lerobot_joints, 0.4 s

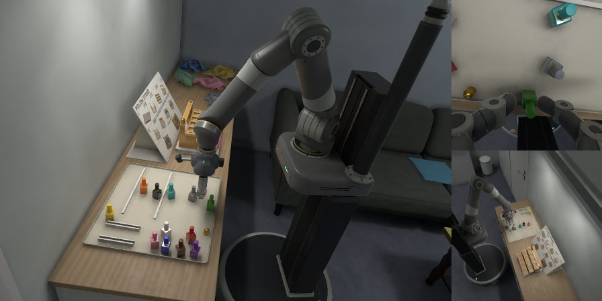R joints -41 30 -35 131 23 33 69, 448 48 896, -1 -5 -100, -11 -99 5, 26, tips 0 -26 176, 30 124 157, 0 24 178, -30 124 157. Torso joints 798. Base. Camera 558 920 1687, -16 -81 -57, -99 10 13
{"j1.pos": -40.8, "j2.pos": 30.0, "j3.pos": -35.1, "j4.pos": 130.9, "j5.pos": 22.6, "j6.pos": 32.7, "j7.pos": 69.3, "grip.pos": 17, "thumb_x.pos": 0.0, "thumb_y.pos": -26.0, "thumb_z.pos": 175.9, "index_x.pos": 30.3, "index_y.pos": 124.3, "index_z.pos": 157.2, "middle_x.pos": 0.0, "middle_y.pos": 23.7, "middle_z.pos": 178.2, "ring_x.pos": -30.3, "ring_y.pos": 124.4, "ring_z.pos": 157.3, "t1.pos": 797.7, "forward.pos": 0.0, "left.pos": 0.0, "turn_left.pos": 0.0}

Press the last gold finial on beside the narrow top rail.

{"j1.pos": -52.7, "j2.pos": 34.4, "j3.pos": -32.0, "j4.pos": 129.4, "j5.pos": 29.0, "j6.pos": 30.3, "j7.pos": 82.8, "grip.pos": 18, "thumb_x.pos": 0.0, "thumb_y.pos": -25.7, "thumb_z.pos": 176.1, "index_x.pos": 30.3, "index_y.pos": 124.6, "index_z.pos": 156.9, "middle_x.pos": 0.0, "middle_y.pos": 23.2, "middle_z.pos": 177.8, "ring_x.pos": -30.3, "ring_y.pos": 123.8, "ring_z.pos": 157.0, "t1.pos": 797.7, "forward.pos": 0.2, "left.pos": 0.0, "turn_left.pos": 0.0}
